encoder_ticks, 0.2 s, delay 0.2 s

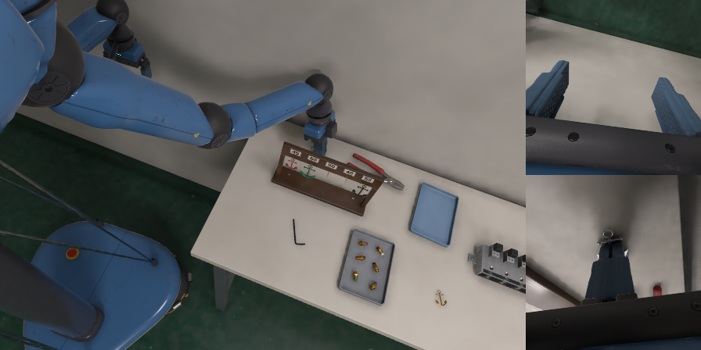R joints 38 34 53 -16 -81 70, 496 -617 16, -8 -28 -96, 96 -28 0, 1. L joints -29 21 87 0 -108 29, 499 -18 73, 0 0 -100, 0 100 0, 94. Torso joints 695. Base. Camera -180 -559 898, 51 8 -85, 30 -95 10
2481,2439,2653,1868,1123,2843,1,1716,2290,3033,2048,821,2380,94,695,0,0,2048

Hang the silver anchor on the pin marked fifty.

2481,2432,2687,1869,1097,2836,0,1716,2290,3033,2048,821,2380,94,695,0,0,2048
